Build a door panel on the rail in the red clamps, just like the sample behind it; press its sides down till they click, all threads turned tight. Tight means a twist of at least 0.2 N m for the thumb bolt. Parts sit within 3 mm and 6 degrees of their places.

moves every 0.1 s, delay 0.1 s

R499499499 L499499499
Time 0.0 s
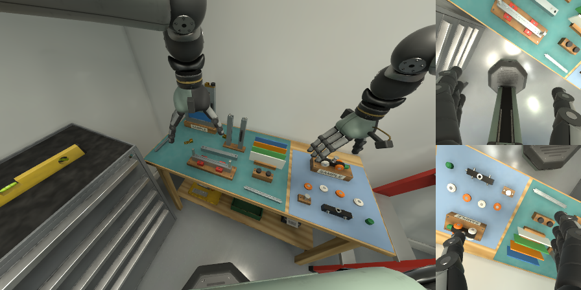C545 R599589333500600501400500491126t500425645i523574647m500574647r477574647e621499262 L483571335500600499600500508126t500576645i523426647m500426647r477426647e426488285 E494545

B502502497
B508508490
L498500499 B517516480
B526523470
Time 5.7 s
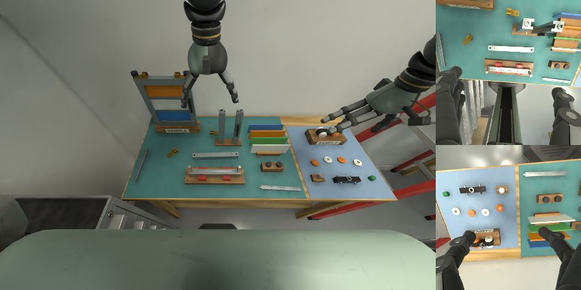C555 R609584325500600501400500500091t500442645i523603629m500551646r477603629e623495252 L493568339500600499600500499126t500576645i523426647m500426647r477426647e431485294 E500555

R498498498t500508500m500489500
Rt500509500m500488500
Rt500509500m500488500
Rt500509500m500495500
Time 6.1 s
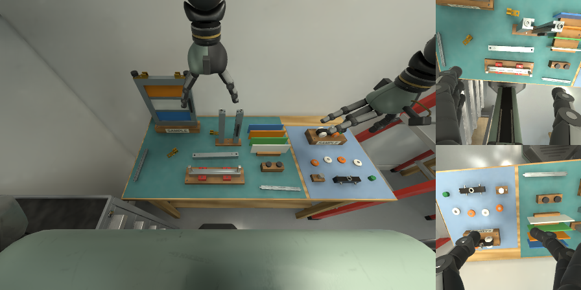C555 R609584325500600501400500500071t500450645i523603629m500538646r477603629e623495252 L493568339500600499600500499126t500576645i523426647m500426647r477426647e431485294 E500555

Rt500509500m500495500
Rt500509500
R498500499500499501500t500509500
R496501499500498502500t500500499m500498500
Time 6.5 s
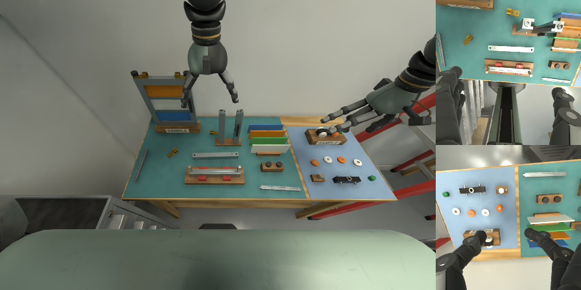C555 R609584325500600501400500500056t500458645i523603629m500532647r477603629e623495252 L493568339500600499600500499126t500576645i523426647m500426647r477426647e431485294 E500555

R494503499501496504500t500511498i500497503m500482496r500497503
R492505500501494505500t500502500i500500501m500499500r500500501
R490506501501493507500t500505500m500503500
R487506501501492509500m500509502
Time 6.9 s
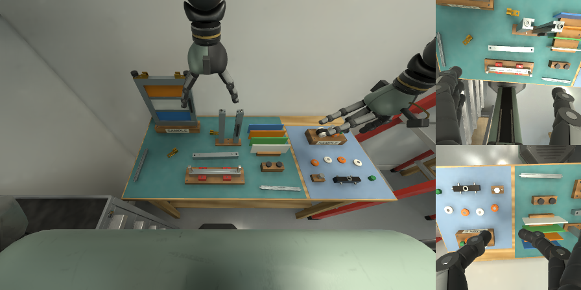C555 R606586325495600501400495494037t500466644i523602630m500521645r477602630e625497252 L493568339500600499600500499126t500576645i523426647m500426647r477426647e431485294 E500555

R485507501502490510500i500501499r500501499
R483508501503488512500
R481509501504487514500
R479508502506486515500
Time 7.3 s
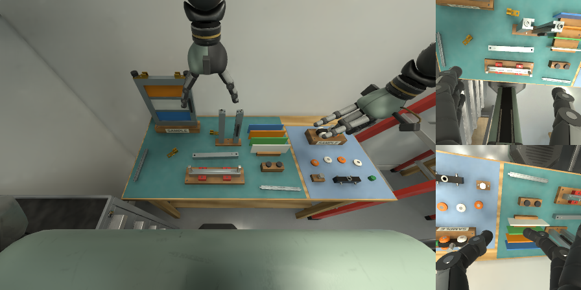C555 R600589326480598502404480479044t500468645i523601630m500530647r477601630e629503251 L493568339500600499600500499126t500576645i523426647m500426647r477426647e431485294 E500555

R477507502507485516500
R475506502509483517500
R474505502511482519500
R473502501513482520500
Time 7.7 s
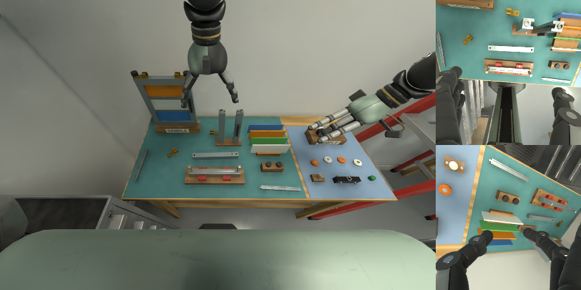C555 R591592328460591504416465459044t500468645i523601630m500530647r477601630e635513250 L493568339500600499600500499126t500576645i523426647m500426647r477426647e431485294 E500555

R472500501515482521500
R472497501518481521500
R474495501520482522500
R475492500523484523500
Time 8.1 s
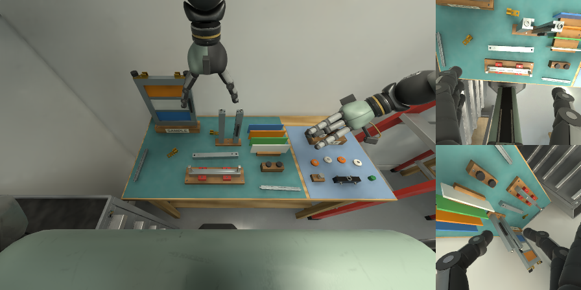C555 R578593329430571506448456427044t500468645i523601630m500530647r477601630e640527247 L493568339500600499600500499126t500576645i523426647m500426647r477426647e431485294 E500555

R478490500524486523500
R481488500526488523500
R485489500526491522500
R487492502523495521500e499545493
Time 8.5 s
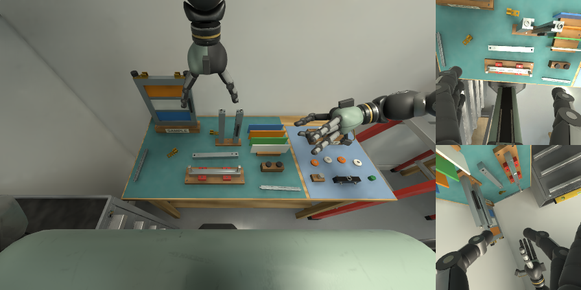C555 R568589330409541508480475405044t500468645i523601630m500530647r477601630e644546243 L493568339500600499600500499126t500576645i523426647m500426647r477426647e431485294 E500555

R489496505516499518500e497543498
R490501508508501514500e494541503
R488504510501501510500e493534510
R486506511497501506500
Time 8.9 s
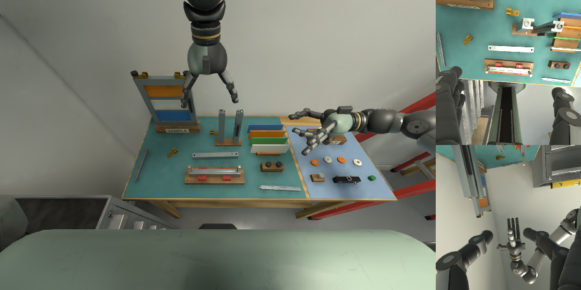C555 R564587332402515512488495401044t500468645i523601630m500530647r477601630e642565242 L493568339500600499600500499126t500576645i523426647m500426647r477426647e431485294 E500555

R483507512495500504500
R480507511493499504500
R476506511493498503500e489519524
R473505511493496502500e488514526
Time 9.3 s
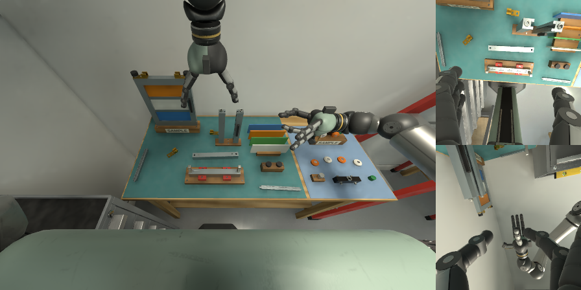C555 R556590339401505511489488401044t500468645i523601630m500530647r477601630e639576249 L493567339500600499600500499126t500576645i523426647m500426647r477426647e431485294 E500555

R469503510494495501500e487513531
R466502509494494499500e486510532
R464501508494493498500e484506535
R463501507495493497500e484502536
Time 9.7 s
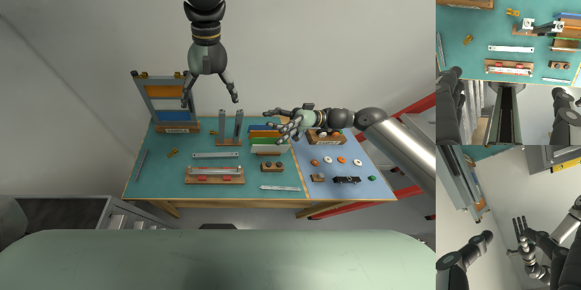C555 R546592343400504504495479402044t500468645i523601630m500530647r477601630e633581262 L493568339500600499600500499126t500576645i523426647m500426647r477426647e431485294 E500555

R461500505495492496500e483497537
R462499503495492494500e482494537
R463498502496492492500e481490537
R464499501497492491500e480487538
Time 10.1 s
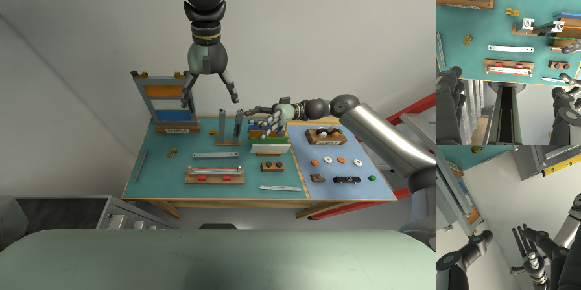C555 R530593346401508492505471405044t500468645i523601630m500530647r477601630e626581277 L493568339500600499600500499126t500576645i523426647m500426647r477426647e431485294 E500555

R465500500498492489500e479482537
R469500499499492488500e479478534
R472500499499492487500e478474533
R476501499500494486500e480472530
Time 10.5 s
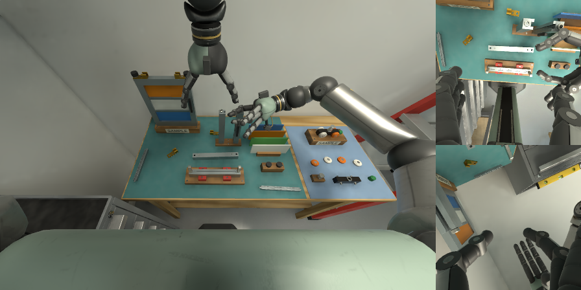C555 R513593346405523478513465407044t500468645i523601630m500530647r477601630e618574292 L494568339500600499600500499126t500576645i523426647m500426647r477426647e432485294 E500555

R479501499501495485500e480469528
R484501500501495484500e478466525
R488501502502496483500e477465522
R492501504503497483500e478464520
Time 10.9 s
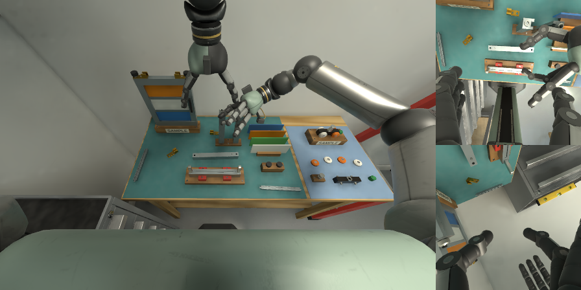C555 R505594347413540471513462408044t500468645i523601630m500530647r477601630e609560304 L494567338500600499600500499126t500576645i523426647m500426647r477426647e432485294 E500555

R495501505504498482500e478462517
R499500506505499482500e478464513
R503499507505499483500e478463510
R505498508505499483500e478462508
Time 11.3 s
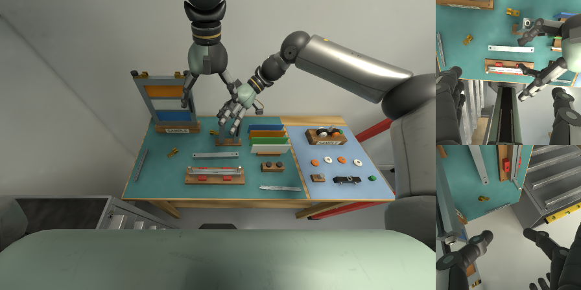C555 R503596349430565470506464407044t500468645i523601630m500530647r477601631e601545310 L494568338500600499600500499126t500576645i523426647m500426647r477426647e432485294 E500555

R506497508506499483500e476464506
R507496508507499484500e476466504
R509496508507499484500e476467502
R510494509508498485500e474468501
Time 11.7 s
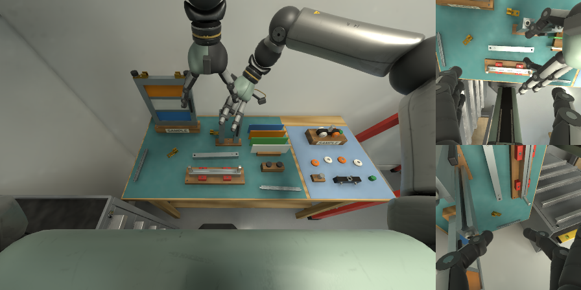C555 R507595354448582475499471404044t500468645i523601630m500530647r477601631e592530312 L494567338500600499600500499126t500576645i523426647m500426647r477426647e432485294 E500555

R511494509508498485500e476471499
R511492509508498486500e475472498
R512491508507498486500e476474496
R512491507507498487500e477477496
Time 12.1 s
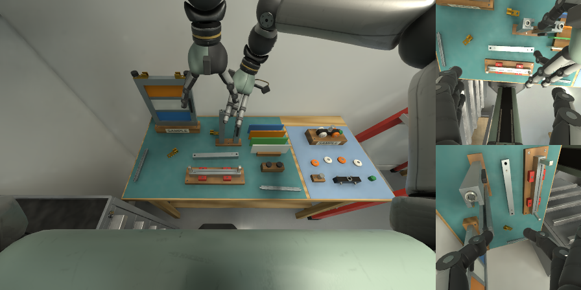C555 R511593358466593483497481402044t500468645i523601630m500530647r477601631e583516312 L494568338500600499600500499126t500576645i523426647m500426647r477426647e432485294 E500555

R511490507506498488500e479479495
R511490507506498490500e480482495
R510490506506498491500e482485495
R509491505505499491500e484487495
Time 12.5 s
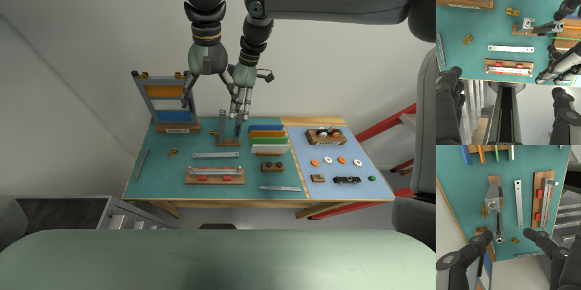C555 R517589362484598491497491400044t500468645i523601630m500530647r477601630e575507309 L494568338500600499600500499126t500576645i523426647m500426647r477426647e432485294 E500555

R508491504504500493500e485489497
R507493503503499494500
R506494502503499495500
R504495501502500497500
